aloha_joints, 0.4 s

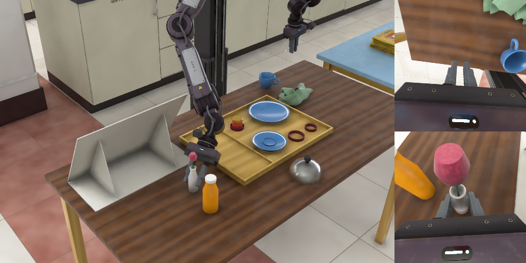R joints -8 46 -17 52 8 -43 103, 304 -715 45, 8 -75 -66, -100 -10 0, 33. L joints -3 57 -44 125 -76 -57 119, 207 226 145, 0 8 -100, -23 -97 -8, 12. Torso joints 926. Base. Camera 1028 -1697 1062, -48 68 -56, 82 58 -1
[-0.056, 0.994, -0.768, 2.177, -1.321, -0.991, 2.069, 0.11, -0.147, 0.801, -0.293, 0.909, 0.148, -0.753, 1.799, 0.30, 0.926, 0.000, 0.000, 0.000]

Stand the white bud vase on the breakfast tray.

[-0.057, 0.995, -0.767, 2.178, -1.321, -0.989, 2.068, 0.11, -0.299, 0.887, -0.278, 1.177, 0.148, -0.853, 1.837, 0.00, 0.926, 0.000, 0.000, 0.000]
